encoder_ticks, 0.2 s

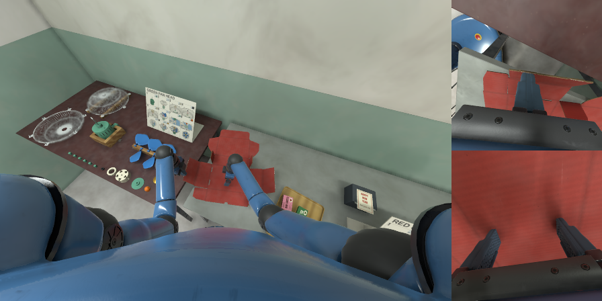R joints -27 15 66 9 -76 -61, 471 18 17, 1 17 -99, -100 7 0, 94. L joints 15 3 97 10 -102 -107, 440 274 100, 0 -17 -99, 100 -7 1, 0. Torso joints 777. Base. Camera 96 5 911, 54 4 -84, 7 -100 0
1744,2218,2801,2146,1179,1354,94,2216,2082,3146,2156,886,827,0,777,0,0,2048

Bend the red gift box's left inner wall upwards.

1746,2223,2768,2151,1207,1347,94,2181,1993,3219,2114,912,852,0,776,0,0,2048
